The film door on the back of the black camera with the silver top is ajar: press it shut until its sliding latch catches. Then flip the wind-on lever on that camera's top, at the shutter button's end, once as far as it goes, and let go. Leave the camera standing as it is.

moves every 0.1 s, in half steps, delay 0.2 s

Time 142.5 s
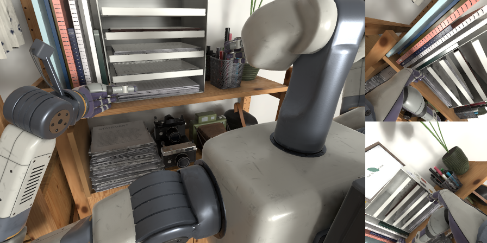C526 R526511388403516517519510598096t515488623i521606624m504606625r487607622l472604602e630517404 L456537378573509568568476430096t515512623i521394624m504394625r487393622l472396602e410600298

hold
B496500500
B485500500
B471500500
B457500500
B447499501
B441499501
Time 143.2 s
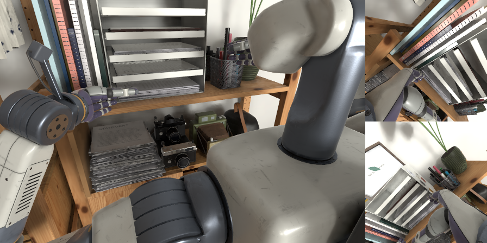C526 R528512382403516517519510598096t515488623i521606624m504606625r487607622l472604602e632517399 L458537372573509568567476430096t515512623i521394624m504394625r487393622l472396602e412600293

B439500500
B441500500
B448499500
B458500501
B471500500
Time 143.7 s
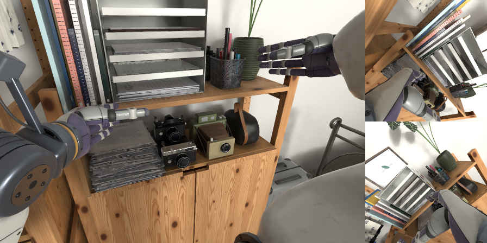C526 R539511350403516517518509598096t515488623i521606624m504606625r487607622l472604602e642517370 L469536340573508568568476430096t515512623i521394624m504394625r487393622l472396602e422600264

B486499500
hold
hold
hold
hold
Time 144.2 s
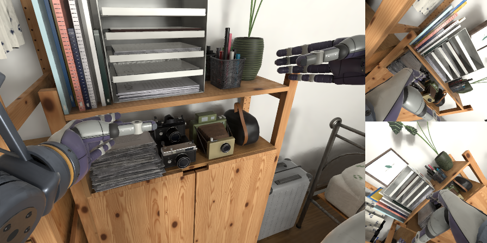C526 R542511341403516517519510598096t515488623i521606624m504606625r487607622l472604602e646517357 L472536330573509568568476430096t515512623i521394624m504394625r487393622l472396602e427600251

hold
hold
hold
hold
hold
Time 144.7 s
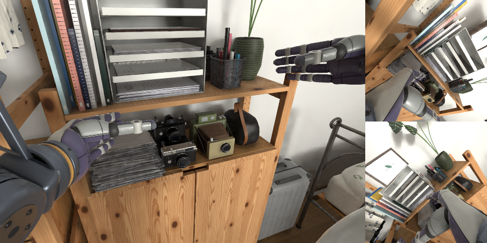C526 R542511341403516517518510598096t515488623i521606624m504606625r487607622l472604602e646517358 L472536330573509568568476430096t515512623i521394624m504394625r487393622l472396602e427600251

hold
Lt514494501i500499499m500489498r499489496l498495497
Lt516490501i501505501m500487496r498487495l497497498
Lt515476503i501513504m500487496r498487495l495497498
Lt508471502i503513503m500487495r498488494l496497498
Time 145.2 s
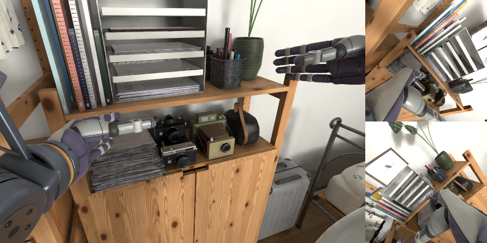C526 R542511341403516517518510598096t515488623i521606624m504606625r487607622l472604602e646517357 L472536330573509568568476430096t522509624i521395624m504388625r487387620l471393601e427600251

Lt505468499i502514503m500489496r498488493l497496497
Lt505468494i500514502m500491496r498488492l499496497
Lt505469491i499513501m500493497r499489491l499496497
Lt504470487i499513500m500495498r499491492l499496497
Lt502473485i499510500m500496499l499497497
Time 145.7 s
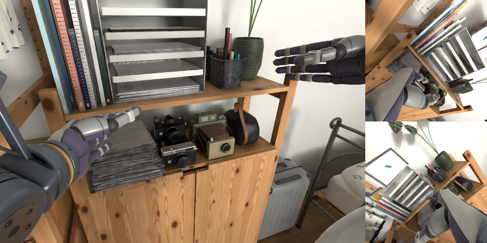C526 R542511341403516517518510598096t515488623i521606624m504606625r487607622l472604602e646517357 L472536331573509568568476430057t536466623i523418629m504370618r484368609l466390598e427600251

Lt500474482m500496499l499497497
Lt498479483m500496499r500499500l499497497
Lt501487486m500496498
Lt508493489l498497497
Lt510497493l498496497
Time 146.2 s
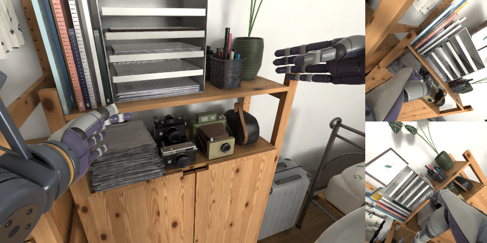C526 R542511341403516517518510598096t515488623i521606624m504606625r487607622l472604602e646517357 L472537331573509568568476430014t539425599i522431629m504363615r483360603l465385594e427600251

Ri501500500r500492501l500499501 Lt511498493l499496497
Ri502500500m501500500r500462496l502480507 Lt510497492l499497496
Rm502500500r502437471l505448498 Lt509497492l499497496
Ri502500500m502500500r502446450l507437471 Lt506497492l499497496
Rr502473451l505458452 Lt504497493l499497496
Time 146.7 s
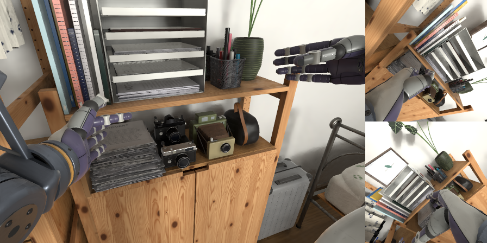C526 R542511341403516517518510598096t515488623i522605624m504606625r487582621l473592607e646517357 L472537331573509568568476430009t554419586i522431629m504361614r483360603l463382591e427600251

Rr501495472 Lt501498495l499497496
Rl501500484 Ll499497496
Rl501500498 Lt499500499
R497506506502500498500t500511501i500485501m500488500r500500499l500500497 L501508508501502506500
R492518517505498492500t500512501 L504520522503506514500t499500499l499497496
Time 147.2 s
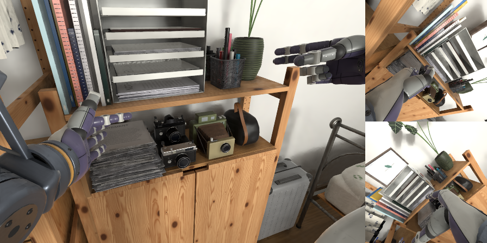C526 R542511341403516517518510598096t515488623i524605624m506606625r490540567l479538562e646517357 L472537331573509568568476430005t559416577i522431629m504361614r483360603l463381590e427600251

R487536531507498487500t500513501i500487500m500488500 L509534537506508525500
R482552544510496481500t500512500i500490500m500488500 L512544547507510531500t501500501
R479564554512496477500t500513500i500488500m500488500 L513550551509512535500t502500501i500501500l499497496
R476570560515494473500t500512500i500490500m500488500 L513550553507514537500
R476574562517494473500t500504500i500495500m500495500 L515550554509512537500t501500501
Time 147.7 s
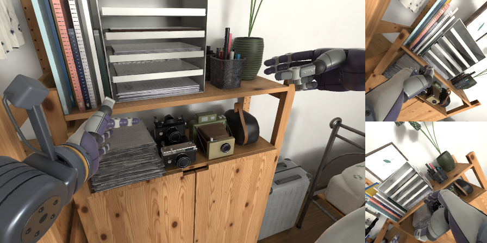C526 R539519348404525516517502599068t515505624i524586626m506589625r490540567l478539559e646521360 L474544338575519564566491425005t558416577i522431629m504361614r483360603l462380589e428603251

R474576564517494471500t500503500i500498500m500495500 L515550552509512537500t501500501l499497496
R474578564517496471500t500503500e496536520 L515552552509512537500
R474576562515496471500t500499500m500499500e494528516 L513550551509512537500
R474576562515494471500t500505499i500496499m500497499r500500499 L513550551509512537500l500497496
R474574560517494473500t500501500i500499500m500499500 L513550551507512537500
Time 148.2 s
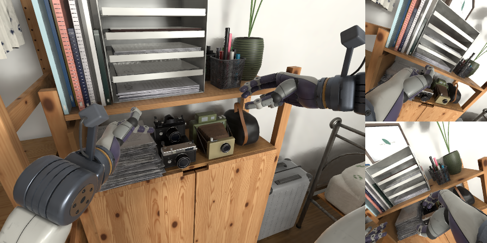C526 R533539363412545516511485598049t515514624i524578626m506579625r490540567l478539559e646532366 L478557351572539557556516419005t560416579i522431629m504361614r483360603l462379588e429605253

R474574562517496473500t500506500i500497500m500497500 L515548552507512537500
R474576562517496471500t500500501i500502500m501500500 L515550554509512537500l499497496
R472576562515494471500 L515548554509512535500
R472576562515494473500t500498500i500502500m500501500 L515546554509512535500l499497496
R472574562517496473500e472514515 L513544553509512535500l499497496
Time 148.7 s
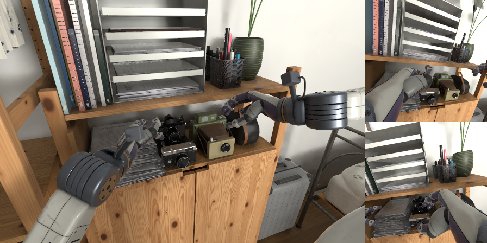C526 R527558379425563520500470595044t515517625i524576625m506577625r490540566l478539559e642540371 L481571364563557553537537415005t560416579i522431629m504361614r483360603l462378587e429604259

R474572564517496471500e468512515 L513542555509512537500l499497496
R472570566517494469500e464512515 L511542557509512537500l499497496
R469568569517494469500e460510514 L510540559509512537500
R469560567517494471500 L510538561507512537500l500499499
R472548562517496473500 L510536563507514535500
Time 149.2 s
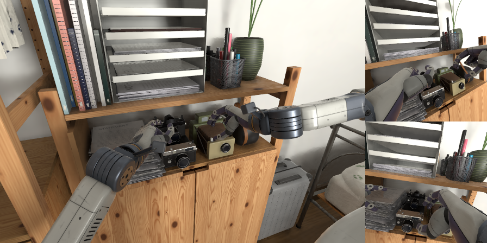C526 R521577395441577526486459590047t515516624i524578625m506578625r490540566l478539559e635545375 L484582378549571551514552415005t560416579i522431629m504361614r483360603l461375583e430606270

R475540556517496473500 L508534565509514535500
R475534552517494471500 L508534567509512537500
R475530552517494471500 L505532569509512537500
R475528552517494469500 L505530573509512537500
R477526554519494470500 L503528575509512535500
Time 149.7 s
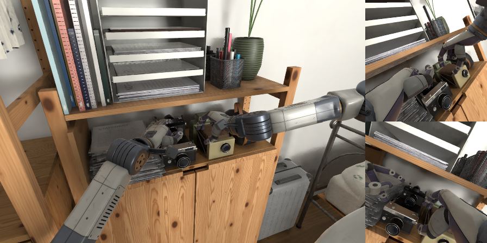C526 R514589410460585535471452583047t515516624i524578625m506578625r490540566l478539559e625545378 L485591394530580551487557419005t560416579i522431629m504361614r483360603l461374582e433606283

R475522554519494470500 L503524575509512535500
R479520548517496473500 L502520566509512533500
R482514538512496479500 L503516553508508525500
R490508525507498487500 L501510532504506516500
R495502512505498494500 L501504514
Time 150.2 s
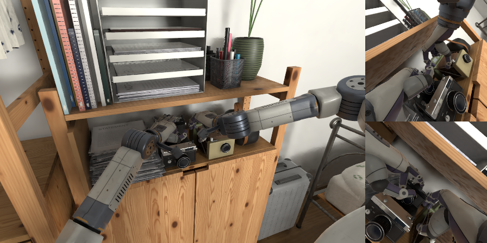C526 R509595424479587546455450574047t515516624i524578625m506578625r490540566l478539559e612543378 L485598412512583555461555426005t560416579i522431629m504361614r483360603l461374582e438603298

hold
hold
hold
Li499494500
Li500499500
hold
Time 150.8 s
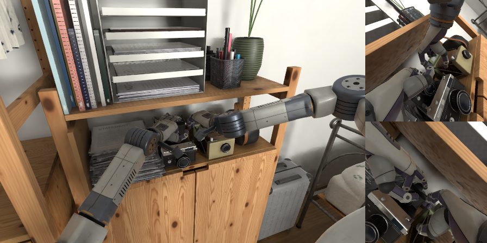C526 R509596426482586548452450572047t515516624i524578625m506578625r490540566l478539559e609543378 L485599415509583556457553427005t560416579i522431629m504361614r483360603l461374582e440602301

Li501499500
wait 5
R498516498 L498510498
R498534498 L495520493
R496546498 L493528491
R498546498e487522505 L493528491
R498544498 L495522491
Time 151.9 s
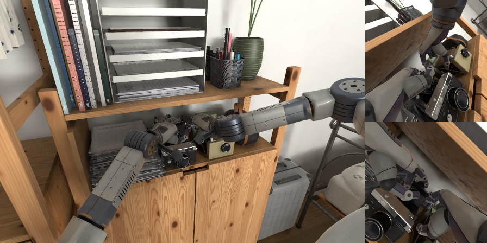C526 R508600426482586548452450572047t515516624i524578625m506578625r490540566l478539559e609545379 L485601414508583556457553427004t560416579i522432629m504361614r483360603l461374582e439602300

R500538500 L497518494
R500536500 L498516498
R500532502 L500514500
R497526506 L500514500
R495516510 L500514500i500494500
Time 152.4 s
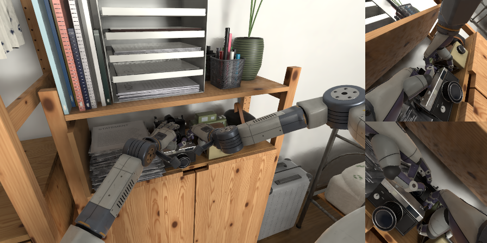C526 R508610425482586548452450572047t515516624i524578625m506578625r490540566l478539559e607551380 L484606413509583556457554427005t560416579i522432629m504361614r483360603l461374582e439604297

R495510512
R495504514 Li501495500
hold
hold
hold
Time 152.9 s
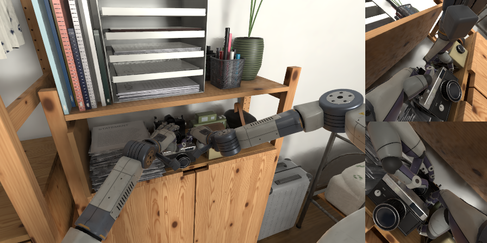C526 R507613428482586548452450572047t515516624i524578625m506578625r490540566l478539559e605553380 L484607413509582556457554428006t560416579i522430629m504361614r483360603l461374582e439605296

L502510502
R500502504t500501500
R500500504498500498500
R498496504494500495500
R497492506490500495500
R497490506488500495500
R498490504489500493500
R498490504491498493500t499503499
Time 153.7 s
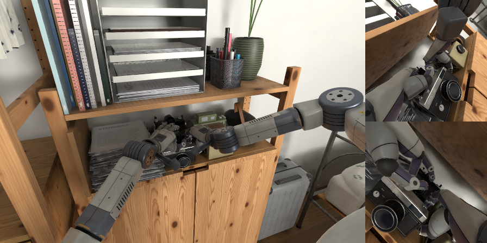C526 R507612428484588545451453574048t515514625i524578625m506578625r490540566l478539559e604552380 L484607412509582557458554428006t560416579i522429629m504361614r483360603l461374582e439605296

R500496502491496493500
R504508498491490491500
R507512495493488491500t500503500
R507512495495490491500
R505510492497492494500t500499500
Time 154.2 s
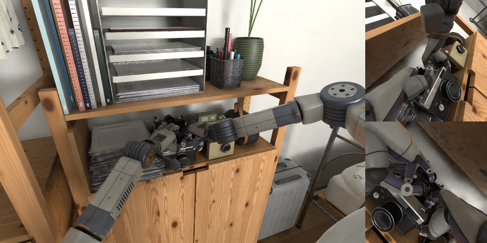C526 R507611428488592537446463575046t515516624i524578625m506578625r490540566l478539559e604548379 L484607413509582556458554428006t560416579i522429629m504361614r483360603l461374582e439605296

R503506492496494496500t500498500
R505504492
R505502492498498498500
R505502492498498498500
R505502492498496498500
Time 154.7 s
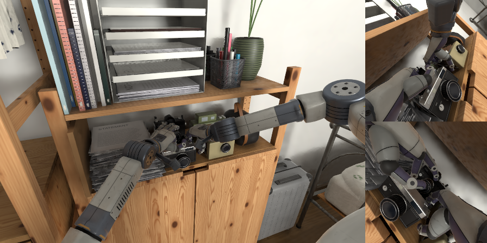C526 R508613426490594533439468573046t515516624i524578625m506578625r490540566l478539559e605546379 L484607413509582556458554428006t560416579i522429629m504361614r483360603l461374582e439605296

hold
R502502498
hold
hold
hold
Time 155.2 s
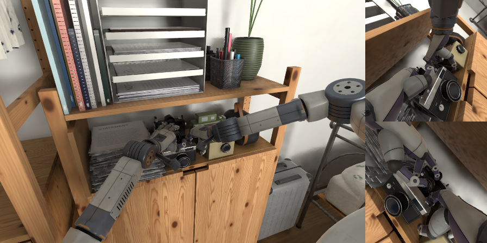C526 R509613424491594533438469572047t515516624i524578625m506578625r490540566l478539559e606546379 L484607413509582556458554428006t560416579i522429629m504361614r483360603l461374582e439605296

hold
hold
R500502502
hold
Ri500499500
R500502502
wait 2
R498490502498512502500
R498478504497524506500
R496472504497532510500
R494476501495536510500
R494486497495538510500
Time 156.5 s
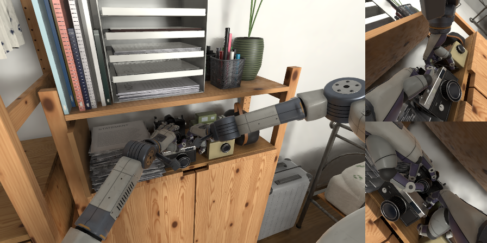C526 R509610424492594532446469578047t515516624i524577625m506578625r490540566l478539559e605545379 L484607413509582556458554428006t560416579i522429629m504361614r483360603l461374582e439605296

R494494495495538510500
R493500493495536508500
R495504493497532508500
R494508495497522506500
R496514498
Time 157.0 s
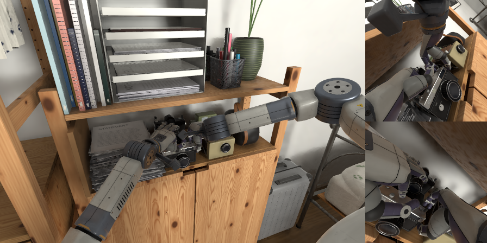C526 R507608423494595530476469592047t515516624i524577625m506578625r490540566l478539559e597545378 L484607413509582556457554428006t560416579i522429629m504361614r483360603l461374582e439605296

R500518502
R500520502
R500520502
R500520500
R500514500
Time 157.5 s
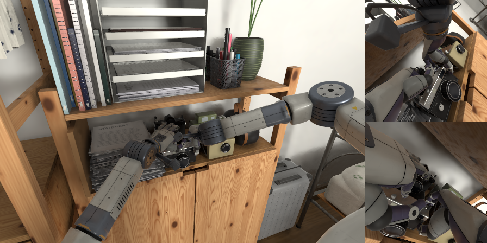C526 R507611422494595530483469593047t515516624i524577625m506578625r490540566l478539559e594547378 L484607412509582556457554428006t560416579i522429629m504361614r483360603l461374582e439605296

hold
hold
hold
Rt500510500i500490500m500489500 Lr500499499l500500499
Rt501505500i500498500m500498500 Lt499500499
Rt501511499i499495499m500494499r500501498l501501498
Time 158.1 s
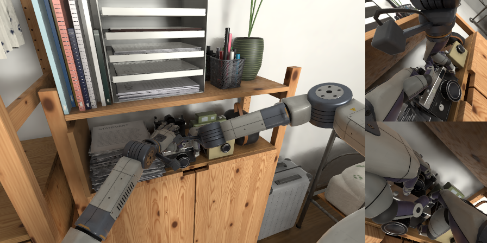C526 R507612422494595531483469593047t515516624i524577625m506578625r490540566l478539559e594548378 L484607412509582556457554428006t560416579i522429629m504361614r483360603l461374582e439605296

Rt501514497i499493498m500492497r500500497 Ll499498497
Rt501516496i499491498m500491497r500500497l501501497 L500504504l499498497
Rt501517496i499489498m500488497r500500497 L497492508
Rm500487497r500500497l501500498 L491486515l500498497
Rr500500497l500500498 L484486521
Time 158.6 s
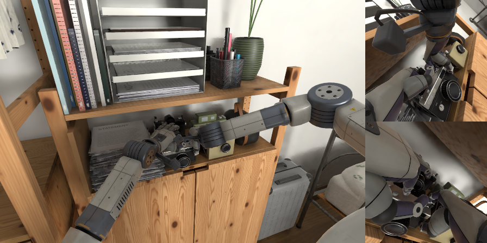C526 R507612422494595531483469593037t515523624i524574625m506577625r490540563l479540557e594548378 L484607413509582556457554427006t559416578i522429629m504361614r483359602l461376584e439605296

Rr500500497l500500498 L478492522
Rl500500498 L474500520
Rr500501497l500501498 L473504513l499498497
R498506500 L474506502
L480506496500498500500
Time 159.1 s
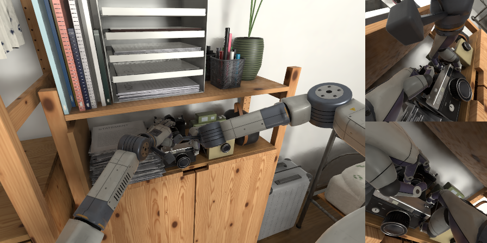C526 R507612422494595531483469593037t515523624i524573625m507577625r490540559l479540553e594548378 L479605417509583556457553427006t559416578i522429629m504361614r483359602l461375583e439602299

Rr500501499l500501498 L488504495l500499499
hold
hold
Rt502517496r499501499
Ll500500501
hold
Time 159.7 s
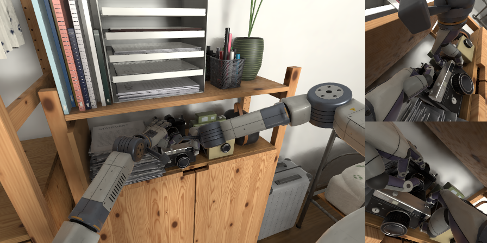C526 R507612422494595531483469593037t515523624i524573625m507577625r490542557l478542551e593548378 L476605417508583556458553427006t559416578i522429629m504361614r483359602l461374581e438602298

L500502502
Lt501500501l500499498
hold
L500502502
hold
Ll499498497
L498500500
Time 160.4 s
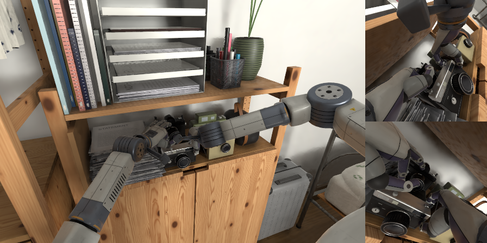C526 R507612422494595531483469593037t515523624i524573625m507577625r489542556l478542551e593548378 L476606417508583556458553427006t560416579i522429629m504361614r483359602l461376584e438602298

L492502499
L482502500
L476502500
L474500498
L473502491i500496500
L473502487i500496500
